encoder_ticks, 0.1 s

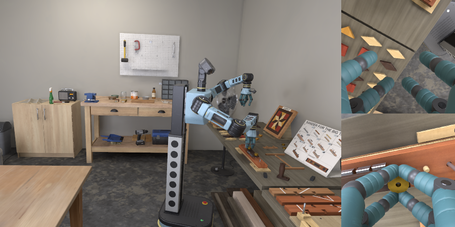R joints 65 20 -77 96 -113 95 156, 437 -23 77, 0 0 -100, -11 99 0, 0, tips 19 -5 131, 19 7 130, -19 6 130, -19 -5 129. L joints 121 63 -92 113 114 -107 100, 393 251 347, 0 -1 -100, -69 -73 0, 48, tips 19 32 131, 19 -32 131, -19 -13 131, -19 12 131. Torso joints 679. Base. Camera 236 -1767 660, -22 95 -21, 97 23 4
2787,2276,1169,3135,761,3132,3817,0,19,-5,131,19,7,130,-19,6,130,-19,-5,129,3430,2761,998,3333,3345,828,3190,48,19,32,131,19,-32,131,-19,-13,131,-19,12,131,679,0,0,2048

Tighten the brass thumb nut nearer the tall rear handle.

2781,2273,1176,3134,755,3138,3887,0,18,4,127,19,-4,125,-19,-3,126,-19,3,125,3430,2762,998,3332,3345,828,3189,48,19,32,131,19,-32,131,-19,-13,131,-19,13,130,679,0,0,2048
